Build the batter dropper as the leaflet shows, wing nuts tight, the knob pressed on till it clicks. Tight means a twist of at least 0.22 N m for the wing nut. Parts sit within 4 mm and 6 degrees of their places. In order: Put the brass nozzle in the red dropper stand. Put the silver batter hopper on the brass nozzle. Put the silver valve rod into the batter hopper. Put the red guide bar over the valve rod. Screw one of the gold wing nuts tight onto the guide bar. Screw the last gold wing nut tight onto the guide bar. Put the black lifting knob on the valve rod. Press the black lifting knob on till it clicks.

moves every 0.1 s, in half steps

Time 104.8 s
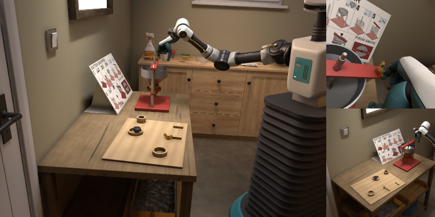C521 R505576673500600501417499556032t515517625i513584625m506543574r490540566l479539560e593573657

R484498473i503488500
R483498474i503488500
Ri504489500
Ri504489499
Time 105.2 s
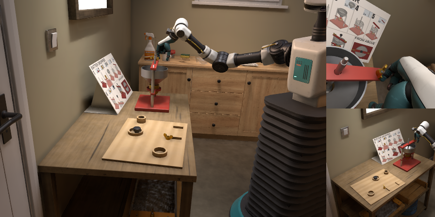C521 R503576672500600501418500558029t515517625i513579625m506543574r490540566l479539560e589574652

hold
Ri504489499
hold
R493498478i505489499
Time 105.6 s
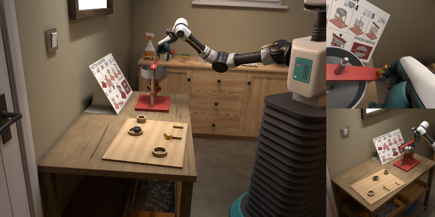C521 R503576672500600501418500558029t515517625i513578625m506543574r490540566l479539560e589574651

R499496486
R506488490
R511476494500490500500i505489499
R513466482500486500500t500505500i502493500
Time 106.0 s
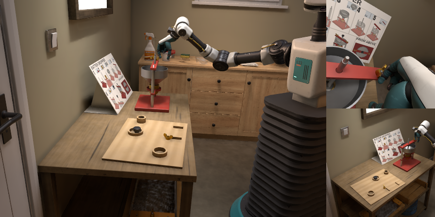C521 R504573671500600500416500555024t515517625i517569624m506543574r490540566l479539560e591573655

R517462466500480500500i499499501
R521470444500472500500t500505500
R524482417500462500500i499498500
R524498392500454500500i499501500
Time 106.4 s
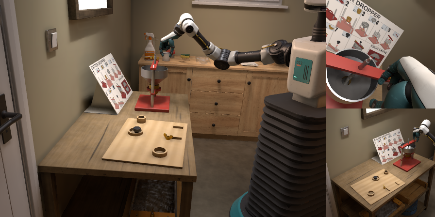C521 R508569660500600501408499539019t515522625i516569626m506543574r490540566l479539560e593571658

R521510377500448500500
R517522370499446499500
R511532370497446500500
R506540374497446500500
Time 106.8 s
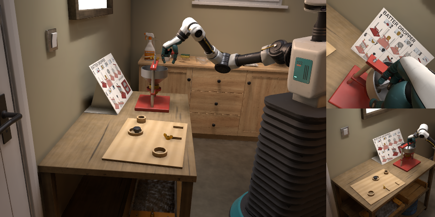C521 R511573635500600501400500503019t515523625i515570626m506544574r490540566l479539560e594576656

R503544377499446499500
R500548380500448500500
R499552381500448500500
R498556385500450500500
